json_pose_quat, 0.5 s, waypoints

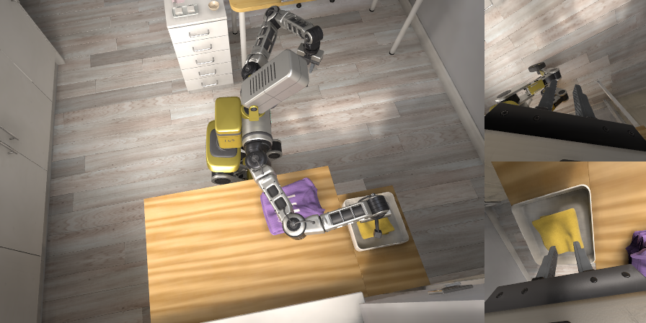R 488 -442 147, 20 3 -98, -97 -15 -21, 32. L 301 264 202, 0 0 -100, 87 -50 0, 32. Base. Camera 21 -754 1459, -3 40 -91, 100 -3 -4
{"right": {"position": [0.488, -0.442, 0.147], "rotation": [0.079, -0.756, 0.646, -0.067], "gripper": 0.032}, "left": {"position": [0.301, 0.264, 0.202], "rotation": [0.001, -0.865, -0.502, 0.002], "gripper": 0.032}, "base": [0.000, 0.000, 0.000]}

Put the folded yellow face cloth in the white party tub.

{"right": {"position": [0.490, -0.411, 0.168], "rotation": [0.057, -0.764, 0.637, -0.091], "gripper": 0.059}, "left": {"gripper": 0.061}}
